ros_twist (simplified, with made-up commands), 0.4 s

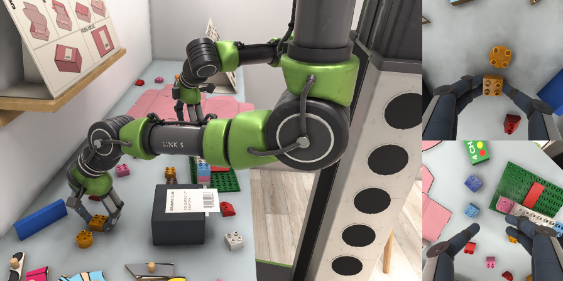R 313 -159 851, 0 1 -100, -73 69 1, 44, tips 0 -31 145, 12 30 147, -12 30 147. L 433 167 770, 0 0 -100, 100 2 0, 27, tips 0 22 145, 12 -22 146, -12 -22 146. Base. Camera 103 621 1281, 15 -85 -50, -98 -20 3

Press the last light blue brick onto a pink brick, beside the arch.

right_twist: {linear: {x: 0.061, y: -0.072, z: -0.027}, angular: {x: 0.00, y: -0.01, z: -1.16}}
right_gripper: {position: 0.043}
right_thumb: {thumb_x: 0.000, thumb_y: 0.000, thumb_z: 0.000}
right_index: {index_x: 0.000, index_y: 0.000, index_z: 0.000}
right_middle: {middle_x: 0.000, middle_y: 0.000, middle_z: 0.000}
left_twist: {linear: {x: 0.000, y: 0.000, z: 0.000}, angular: {x: 0.00, y: 0.00, z: 0.00}}
left_gripper: {position: 0.012}
left_thumb: {thumb_x: 0.000, thumb_y: 0.005, thumb_z: 0.000}
left_index: {index_x: 0.000, index_y: -0.003, index_z: 0.000}
left_middle: {middle_x: 0.000, middle_y: -0.005, middle_z: 0.002}
cmd_vel: {linear: {x: 0.000, y: 0.000}, angular: {z: 0.000}}
